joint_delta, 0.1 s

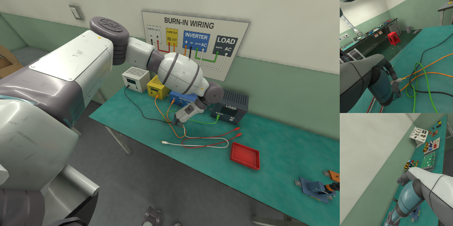R joints -7 9 70 144 71 -58 70, 361 -540 303, 87 45 -19, 43 -89 -13, 119, tips 21 -14 152, 30 130 154, 6 130 155. L joints 116 29 -116 104 -74 98 46, 556 141 72, 7 13 -99, 87 -50 -1, 0, tips 25 -45 133, 28 -71 136, 9 -56 78. Torso joints 469. Base. Head 26 51. Camera 191 34 624, 57 28 -77, 44 -90 0

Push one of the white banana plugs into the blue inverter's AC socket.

R500499500500500500499500t500500500 L505475492500455516434500t502481489i503520487m500500500 B500500500
